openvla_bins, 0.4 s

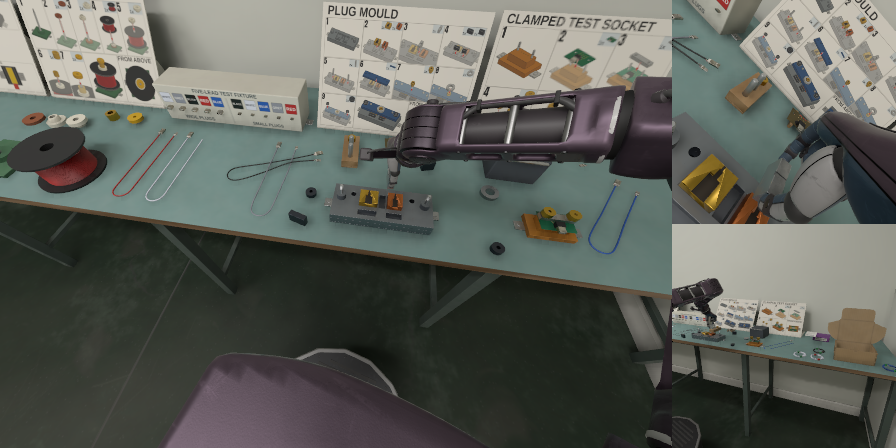R 117 -106 545, 0 55 84, 7 -84 55, 21, tips 12 16 105, 12 61 105, 5 37 53, -9 35 48, -18 34 43. Base. Camera 499, 0 -55 -84

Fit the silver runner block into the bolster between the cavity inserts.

121 136 120 128 135 138 18 128 128 128 128 128 128 128 128 128 128 128 128 128 128 128 128 128 128
